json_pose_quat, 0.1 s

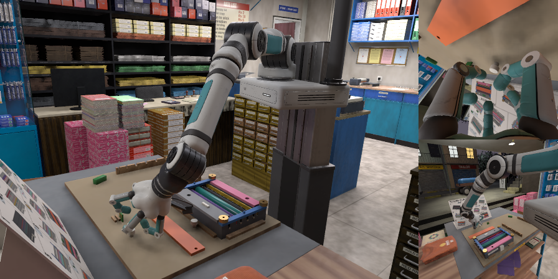R 652 349 61, 47 -46 -75, 83 52 20, 31, tips 0 -19 141, 25 -8 109, 15 20 147, -16 22 109, -26 -8 109. Base. Camera 689 1080 485, -30 -91 -27, -95 31 2
{"arm": {"position": [0.652, 0.349, 0.061], "rotation": [0.341, 0.485, 0.801, -0.082], "gripper": 0.031, "thumb": [0.000, -0.019, 0.141], "index": [0.025, -0.008, 0.109], "middle": [0.015, 0.020, 0.147], "ring": [-0.016, 0.022, 0.109], "little": [-0.026, -0.008, 0.109]}, "base": [0.000, 0.000, 0.000]}

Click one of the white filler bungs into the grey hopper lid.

{"arm": {"position": [0.652, 0.349, 0.071], "thumb": [0.000, -0.018, 0.141], "little": [-0.026, -0.009, 0.109]}}
